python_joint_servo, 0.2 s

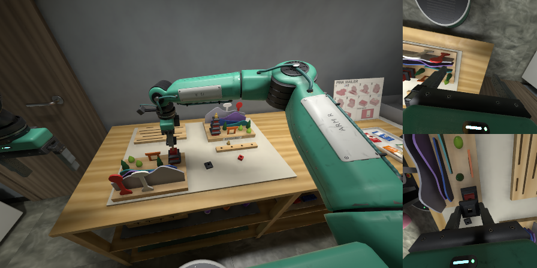R joints 108 9 -105 84 -71 80 -19, 592 47 177, 0 1 -100, 100 1 0, 43. L joints 116 74 -95 124 107 -102 51, 432 365 255, 0 0 -100, 0 100 0, 110. Torso joints 545. Base. Head -9 39. Camera 139 -12 566, 76 -13 -63, -16 -99 0
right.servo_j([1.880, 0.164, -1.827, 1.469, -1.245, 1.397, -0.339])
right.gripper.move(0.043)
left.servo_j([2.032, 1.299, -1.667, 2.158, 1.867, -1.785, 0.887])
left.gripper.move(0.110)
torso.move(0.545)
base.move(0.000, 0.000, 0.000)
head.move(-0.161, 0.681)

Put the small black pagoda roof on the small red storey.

right.servo_j([1.877, 0.163, -1.830, 1.471, -1.249, 1.393, -0.338])
right.gripper.move(0.031)
